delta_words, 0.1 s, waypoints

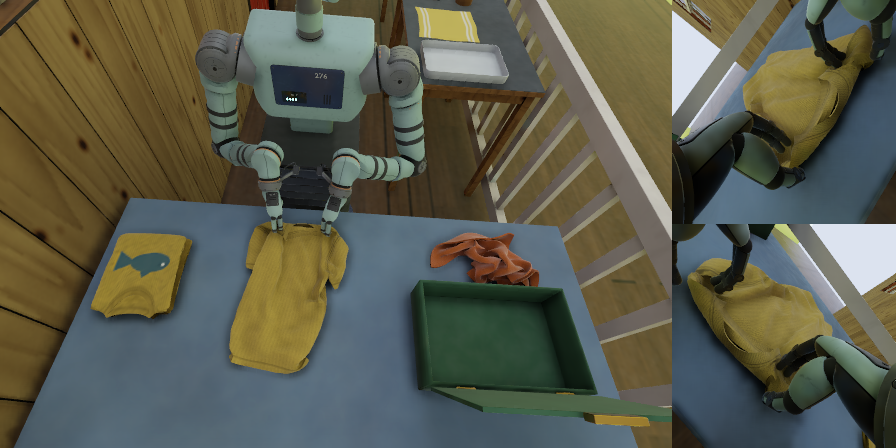R -130 864 544, 0 100 0, 10 0 -100, 32, tips 13 17 104, 18 61 105, 4 62 105. L 23 865 536, 0 100 1, 30 -1 95, 32, tips 12 -17 105, 18 -62 105, 4 -62 105. Base. Camera 1697, 4 85 53, 100 -5 0

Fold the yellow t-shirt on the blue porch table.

R up 40 tipaway 0 open 10t500494500i500506500m500505500 L up 40 tipaway 0 open 10t500506500i500495500m500494500 B500500500
